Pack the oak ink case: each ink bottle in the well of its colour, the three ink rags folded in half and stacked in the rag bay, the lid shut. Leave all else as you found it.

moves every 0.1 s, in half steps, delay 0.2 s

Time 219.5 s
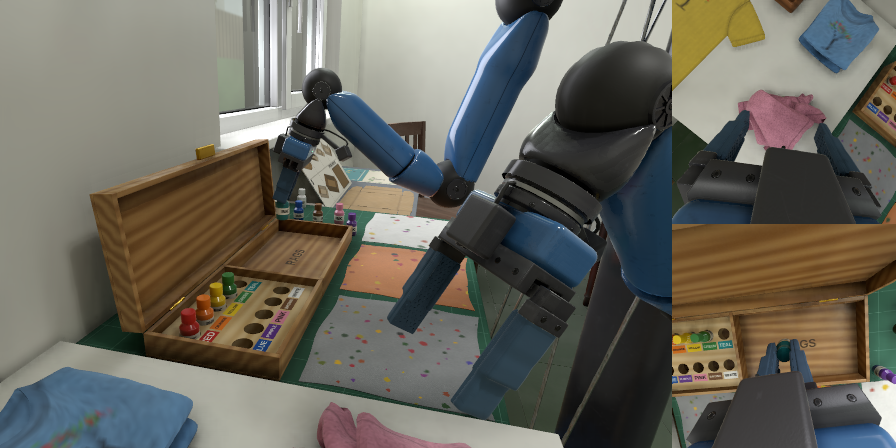C519 R477560461467594506514499599019e563548464 L523551320450585484470500595094e608551357

R461500401498492501500
R462512405501492502500
R464528415501492502500
R477548447
R491562478498498501500
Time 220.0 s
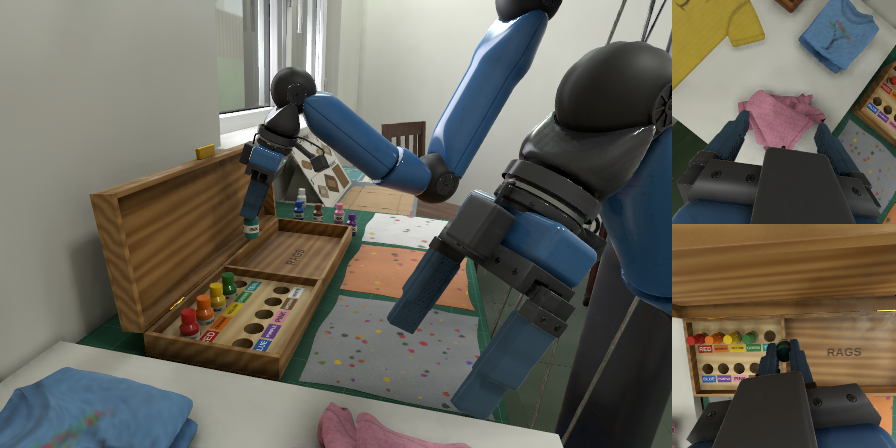C519 R465562434466594503507499600019e553544454 L523551320450585484470500595094e608551357

R499558496
R501546502
R501530502
R501520502
R501512502
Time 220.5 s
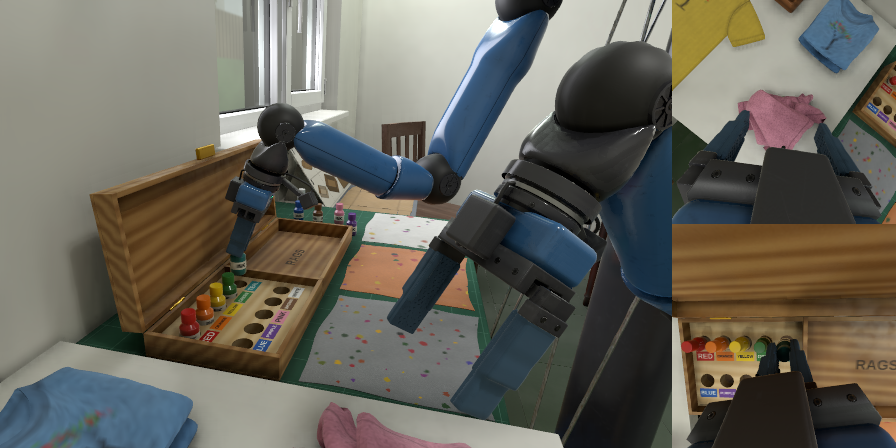C519 R462576427466594502505500600019e554544453 L523551320450585484470500595094e608551357

hold
R500500500
hold
hold
hold
R501500502
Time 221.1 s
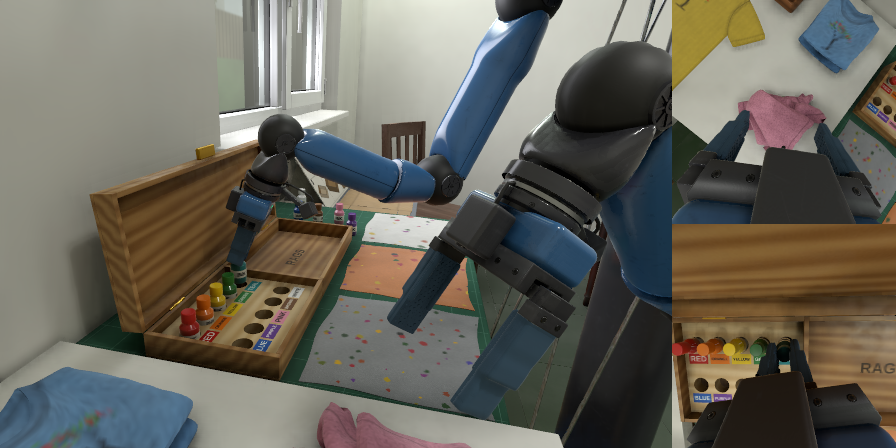C519 R462579427466594502505500600019e555544453 L523551320450585484470500595094e608551357

R501504502
R503506501
R502506499
R500506500
R500508500
R500510500
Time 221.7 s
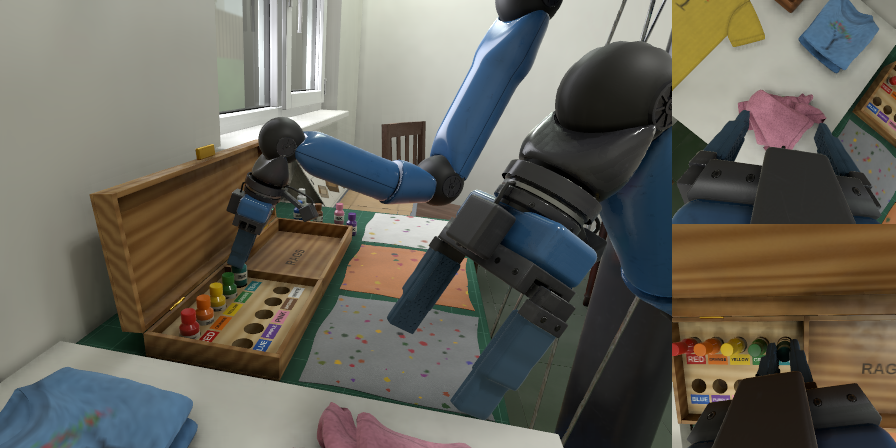C519 R462580427466594502505500600019e555545453 L523551320450585484470500595094e608551357

R500510500
R500510500
R500510500
R500510500
R500510500
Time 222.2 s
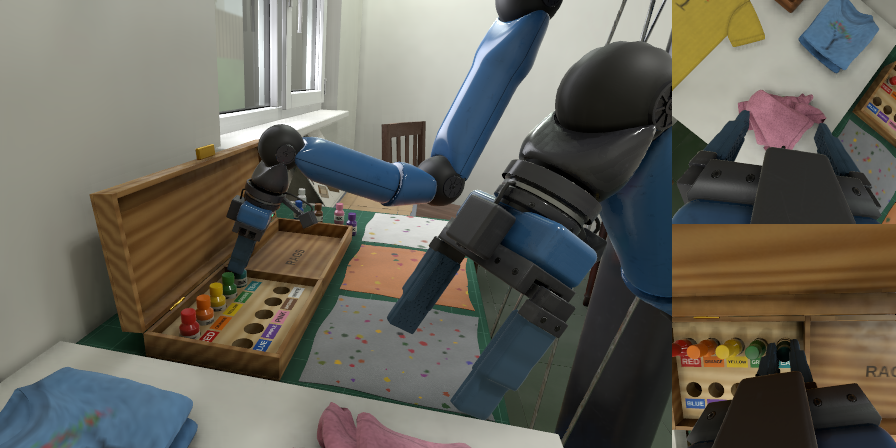C519 R462583427466594502505500600019e556545453 L523551320450585484470500595094e608551357

R501508502
hold
hold
R500502500500500500514
R500502500500500500512
hold
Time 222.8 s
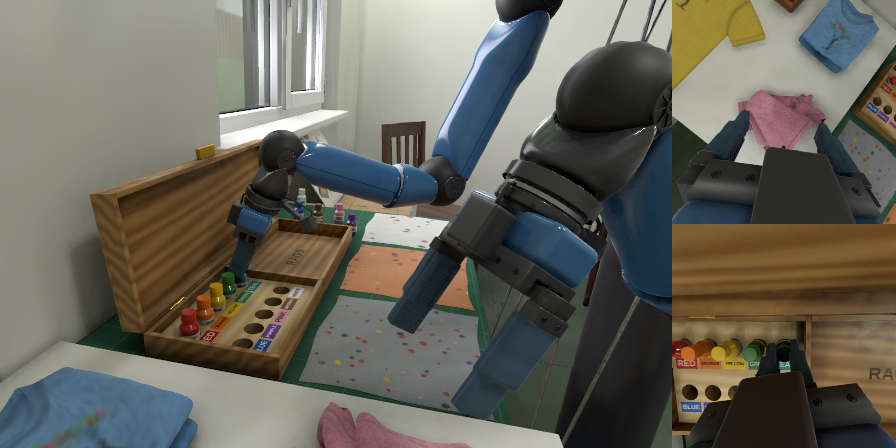C519 R462585427466594502505500600019e556545454 L523551320450585484470500595094e608551357

hold
hold
hold
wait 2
R500480500
R501460502
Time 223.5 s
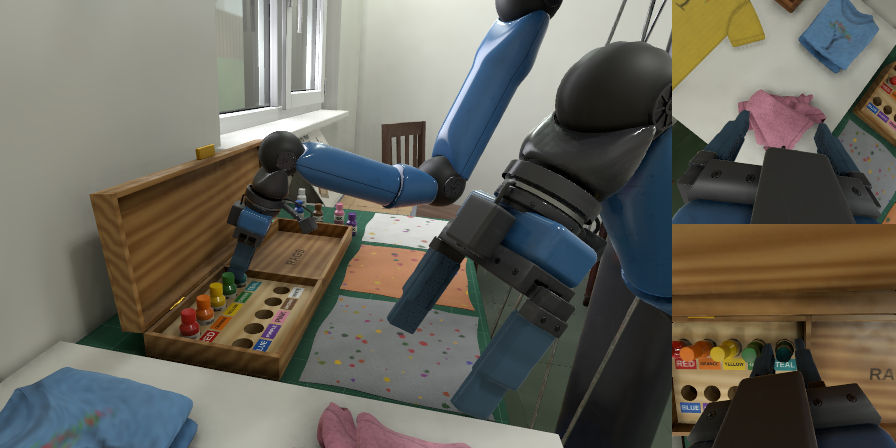C519 R462585427466594502505500600031e556545454 L523551320450585484470500595094e608551357

R504444511
R508438527
R515454561499506498500
R521480591499512498500
R525496606500514500500
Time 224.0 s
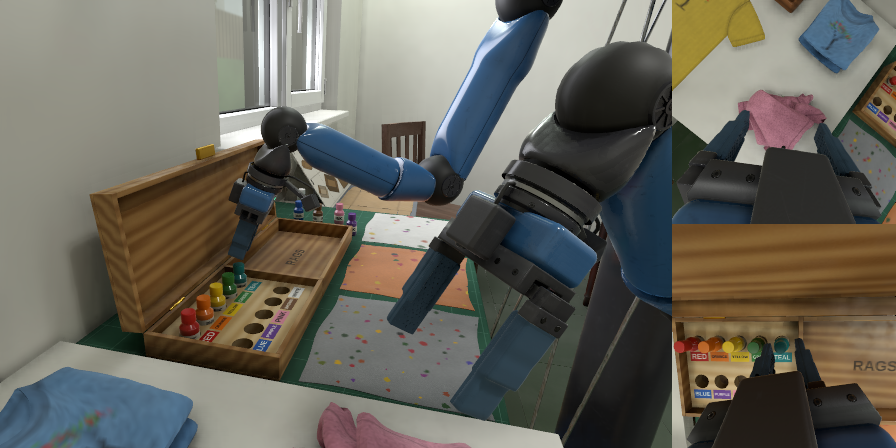C519 R463574430465594502505500600031e555545454 L523551320450585484470500595094e608551357

R528500607502512499500
R527500606502512499500
R527500606500512500500
R525500606500510500500
R525500606502510499500
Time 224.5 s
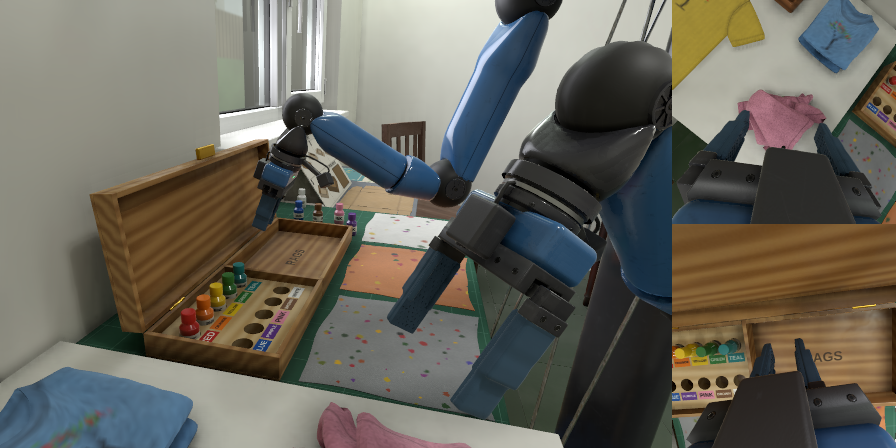C519 R470571457466594505516500599031e563548463 L523551320450585484470500595094e608551357

R527500606502512499500
R527500606502512499500
R525500606500512500500
R527500606500512500500
R528500607502512499500
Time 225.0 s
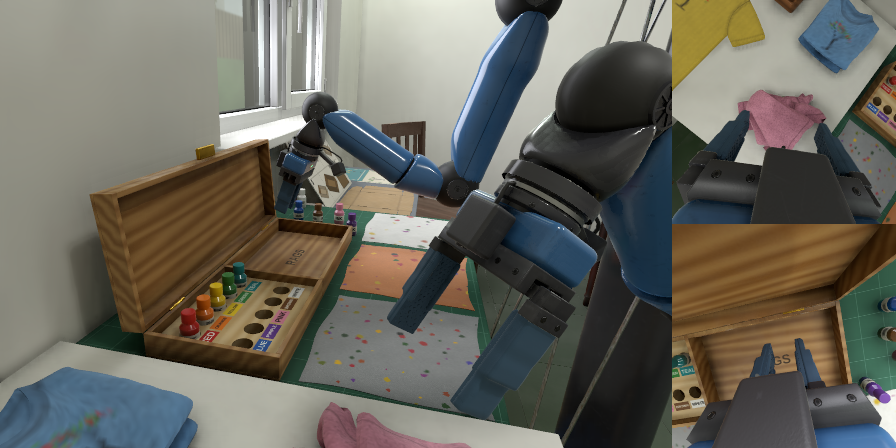C519 R477571487467594509526500597031e568550469 L523551320450585484470500595094e608551357

R525500606502512499500
R521498606502512499500
R512498607503510501500
R495502605
R479510599500502500500
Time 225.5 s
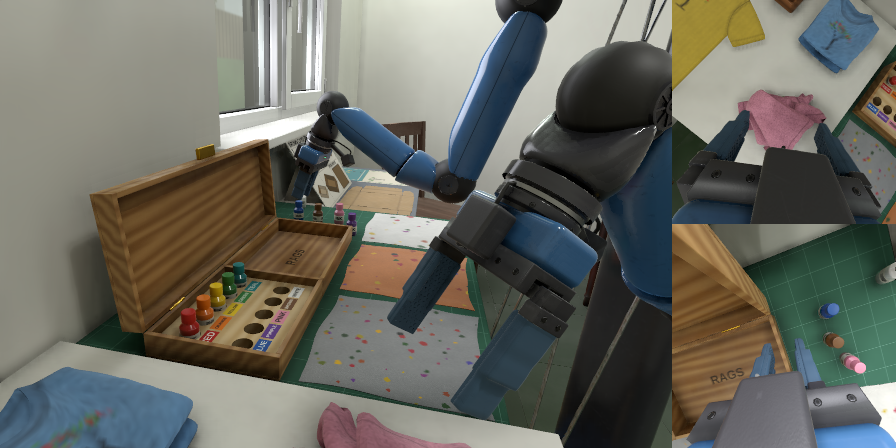C519 R484571516468594512536500593031e568549476 L523551320450585484470500595094e608551357

R476532570
R483552539
R493552516
R499544503
R499532498
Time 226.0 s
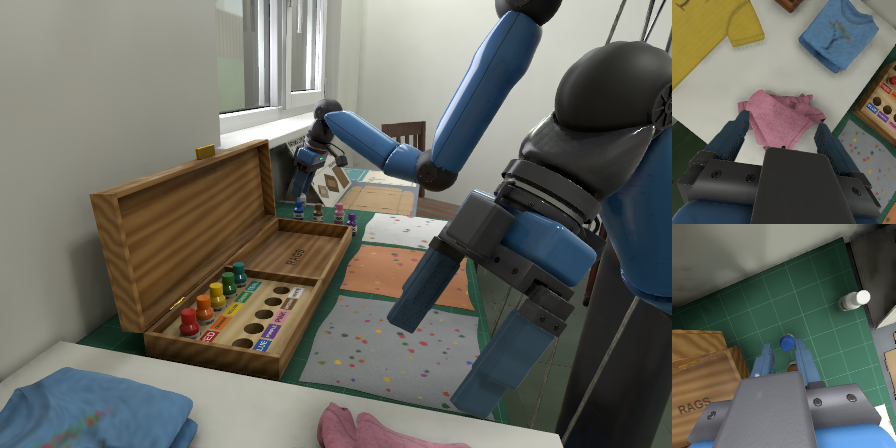C519 R481578538469594512538501592031e562546486 L523551320450585484470500595094e608551357

R499520498
R499512498
hold
R500502500
hold
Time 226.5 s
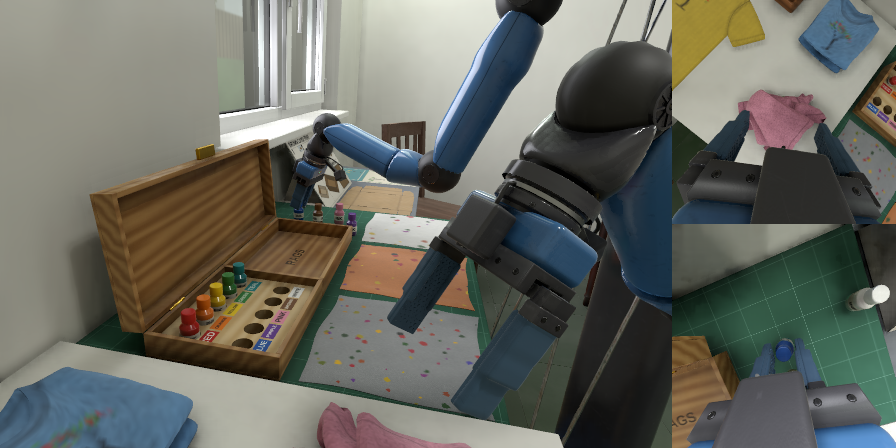C519 R481586538468594513538500592031e563546485 L523551320450585484470500595094e608551357

hold
hold
R500498500500500500494
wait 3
R500500500500500500494
hold
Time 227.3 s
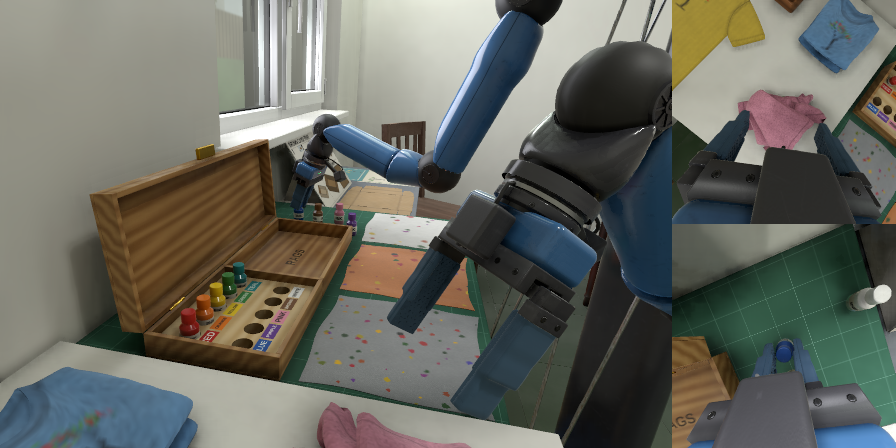C519 R481586538468594513538500592025e563546485 L523551320450585484470500595094e608551357

R500500500500500500494
hold
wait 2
R502500499500500500494
hold
hold
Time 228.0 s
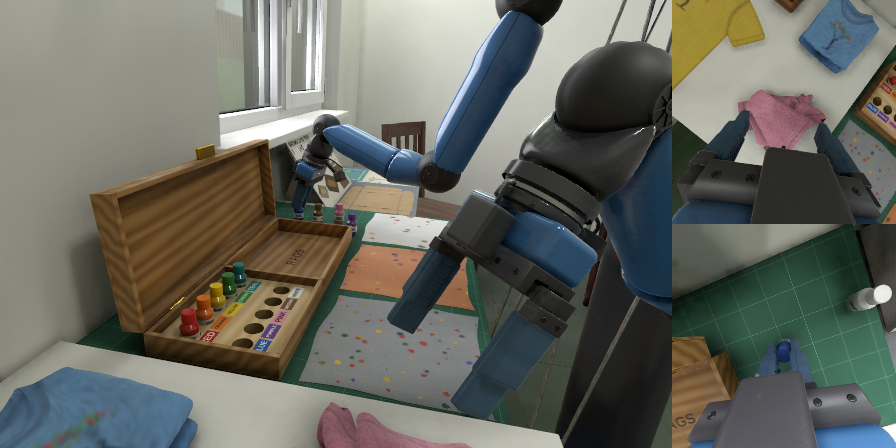C519 R481587538468594513538500592019e563546485 L523551320450585484470500595094e608551357

R500480500
R500460500
R500438500
R502424499
R504410490
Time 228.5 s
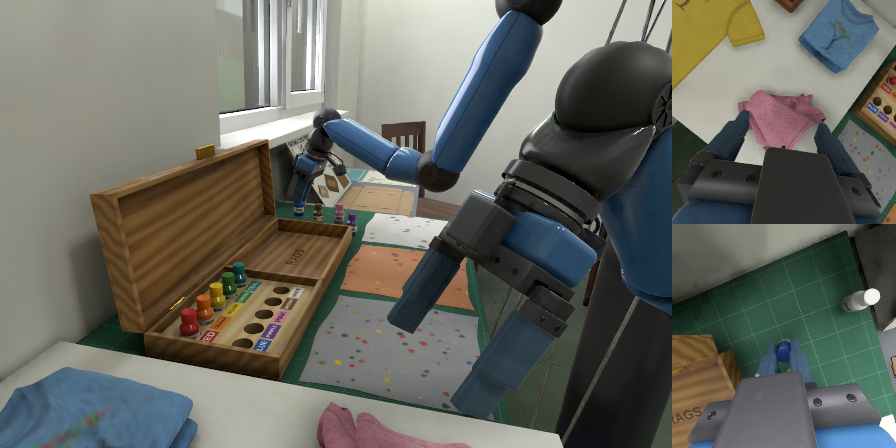C519 R481581538468594513538500592019e562546485 L523551320450585484470500595094e608551357

R509410475
R521438444
R529472415
R521490397500498500500
R508498391500494500500
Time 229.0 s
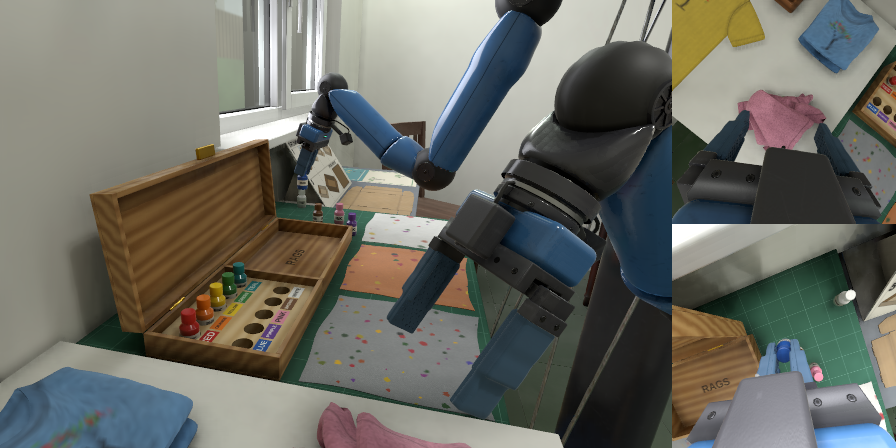C519 R484561530468594513539500592019e560545485 L523551320450585484470500595094e608551357

R497502389499492498500
R492502389497492499500
R491500392498492501500
R489500390500492500500
R489500390500492500500
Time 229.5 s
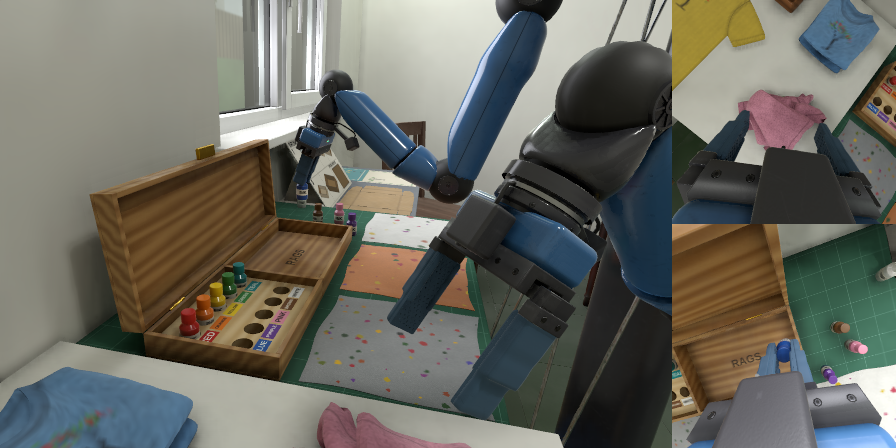C519 R485560500468594512533500594019e567549474 L523551320450585484470500595094e608551357

R491500390498492501500
R491500390498492501500
R490500392498492501500
R490500392497492499500
R490500392499492498500
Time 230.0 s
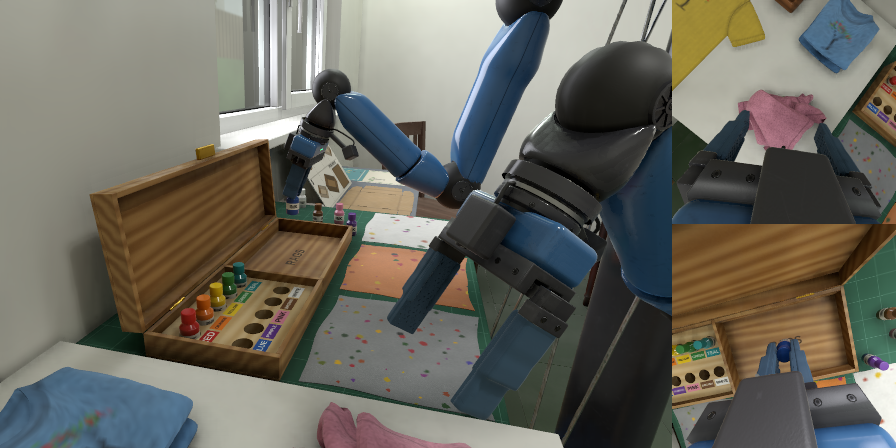C519 R482560470467594510527499596019e568550466 L523551320450585484470500595094e608551357

R490500392500492500500
R491500392498492501500
R491500392498492501500
R490500392498490501500
R490498392498490501500
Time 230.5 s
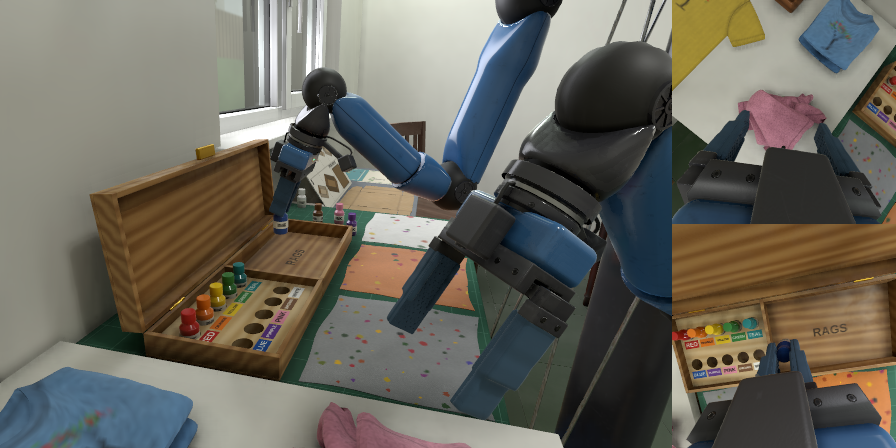C519 R479560440467594507520499598019e563548458 L523551320450585484470500595094e608551357

R490498392500492500500
R490498392500492500500
R490498392498492501500
R490500392498492501500
R490502392498492501500
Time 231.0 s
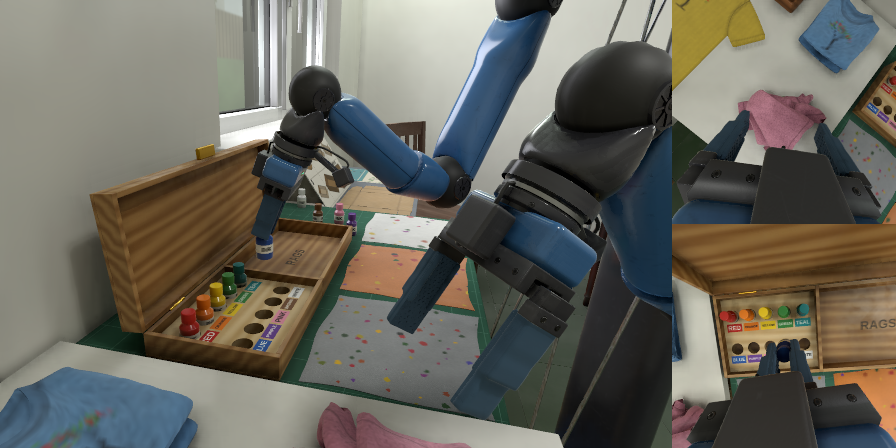C519 R476560410466594505512499599019e556544446 L523551320450585484470500595094e608551357

R491510396499492498500
R493524406499492498500
R495546439
R497562475
R498560494
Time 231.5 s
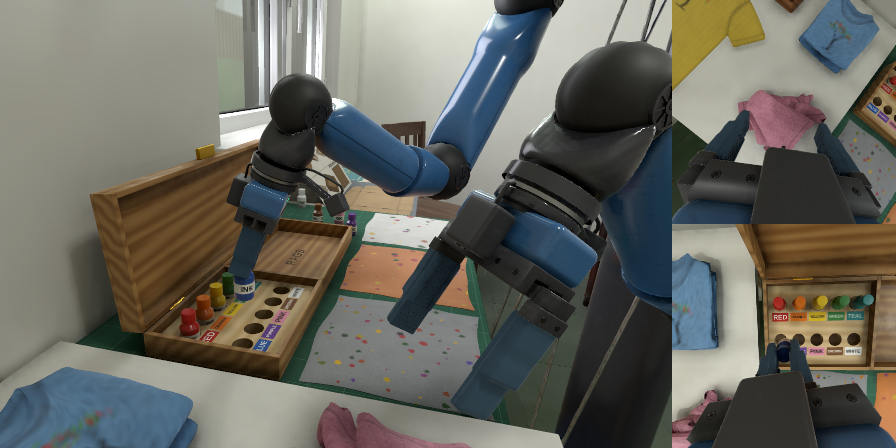C519 R473565383466594503505499600019e550536432 L523551320450585484470500595094e608551357

R501548502
R501534504
R501520502
R498510501
hold
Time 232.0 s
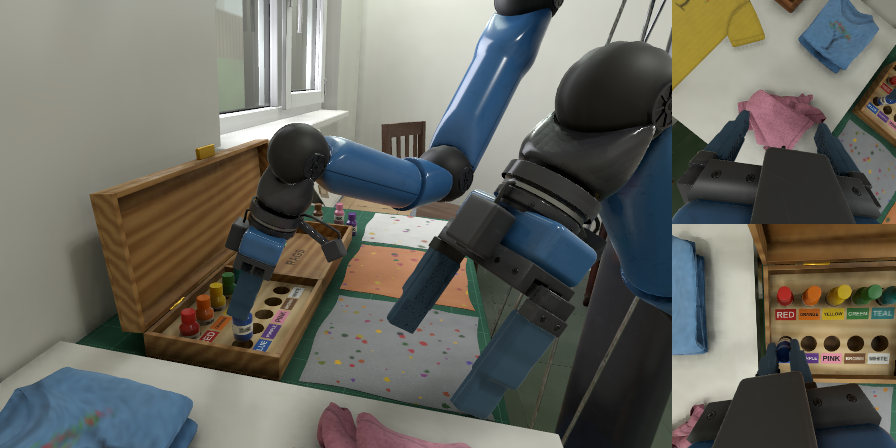C519 R473578381466594502505500600019e551537432 L523551320450585484470500595094e608551357

hold
R501500502
hold
hold
hold
R502500499
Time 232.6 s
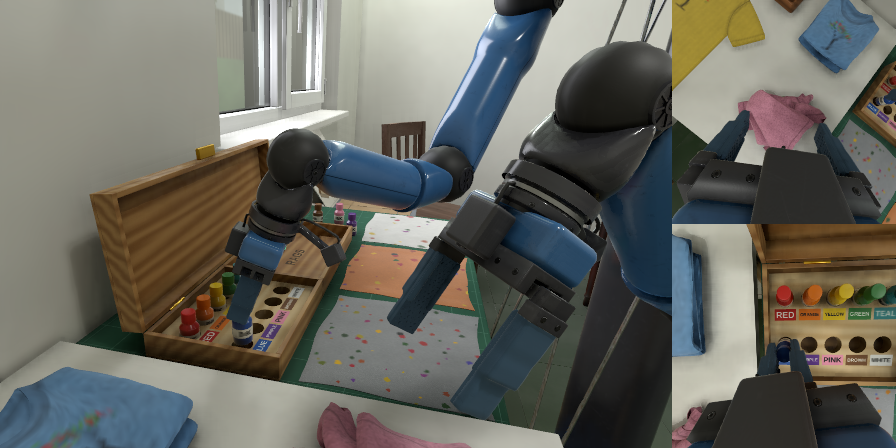C519 R473579381466594502505500600019e552537433 L523551320450585484470500595094e608551357

R502502499
R500506500
R500506500
R501506502
R503508501
R500510500
R500512500
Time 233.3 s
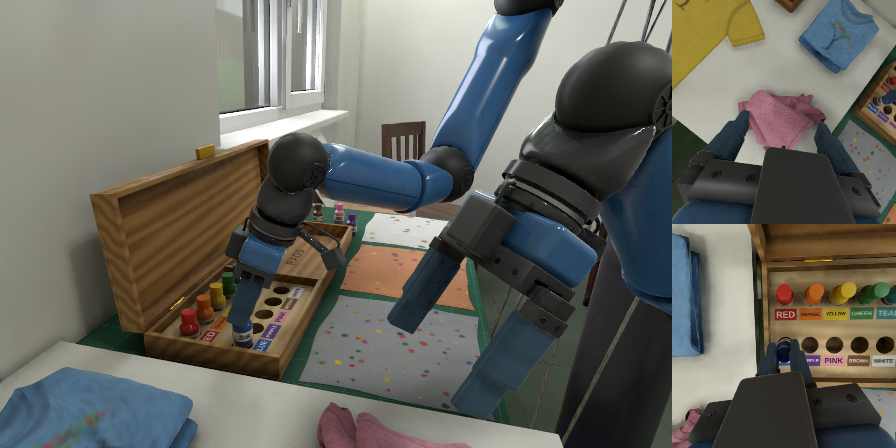C519 R473580381466594502505500600019e552537433 L523551320450585484470500595094e608551357

R500510500
R500510500
R500510500
R503510501
R503508501
